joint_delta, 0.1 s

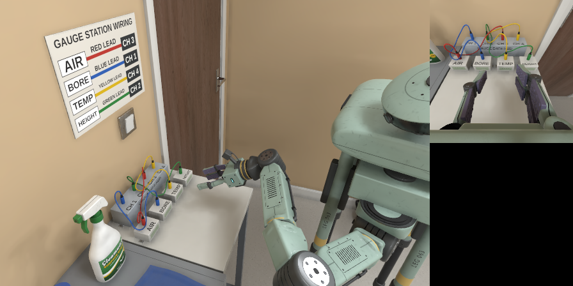R joints 14 105 72 134 -55 -78 99, 307 -525 135, 21 -84 -50, -97 -25 1, 58. Torso joints 607. Base. Camera 933 -78 780, -70 -46 -54, -55 83 0

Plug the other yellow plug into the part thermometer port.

R500512475485423486528540 B500500500
